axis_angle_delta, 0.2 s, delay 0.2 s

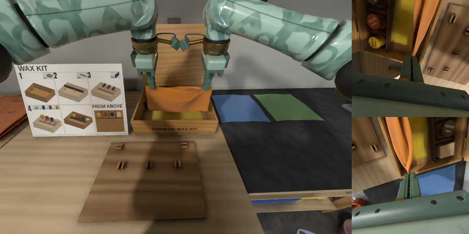R 617 -107 224, 17 -1 -99, 99 0 17, 2. L 620 85 226, 17 2 -99, -99 0 -17, 2. Base. Head 0 42. Camera 215 0 438, 74 0 -67, 0 -100 0

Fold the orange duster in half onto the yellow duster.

right position: 0.6 0.0 -0.2; rotation: -0.04 -1.00 -0.01 0.4; gripper: 0.0
left position: 0.6 0.0 -0.2; rotation: -0.05 -1.00 0.01 0.5; gripper: 0.0
base: 0.0 0.0 0.0
